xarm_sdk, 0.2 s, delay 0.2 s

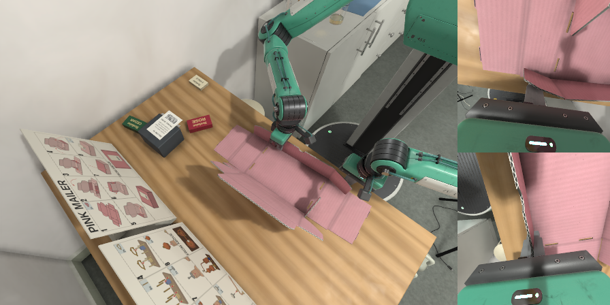R 526 -241 27, 1 0 -100, 100 8 1, 3. L 506 4 36, 1 -14 -99, 7 -99 14, 0. Base. Camera 952 -47 770, -33 -37 -87, -68 73 -6
right.set_servo_cartesian([525.9, -240.7, 26.8, 179.3, 0.3, 94.3])
right.set_gripper_position(21)
left.set_servo_cartesian([506.2, 3.7, 36.4, 171.7, 0.0, 4.3])
left.set_gripper_position(0)
base.move(0.0, 0.0, 0.0)

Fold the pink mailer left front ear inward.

right.set_servo_cartesian([525.8, -240.7, 25.9, 179.6, 0.1, 94.5])
right.set_gripper_position(0)
left.set_servo_cartesian([556.6, -30.9, 35.1, 171.7, 0.0, 4.3])
left.set_gripper_position(1)
base.move(0.1, 0.0, 0.0)
